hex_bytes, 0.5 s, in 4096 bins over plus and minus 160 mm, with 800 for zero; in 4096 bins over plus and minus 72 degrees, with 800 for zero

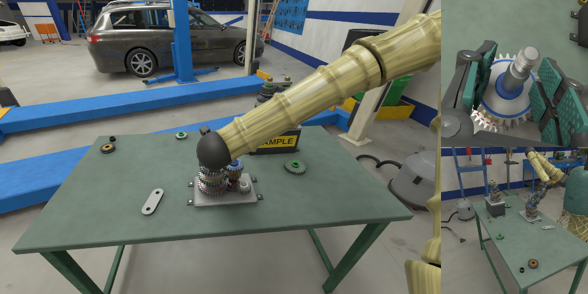R -28 416 525, -7 67 74, 100 0 10, 49. Base. Head -11 35. Camera 584, 0 58 82, 100 0 0

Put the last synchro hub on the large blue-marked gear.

75D75E56C8067F37EE7FA800800800800800
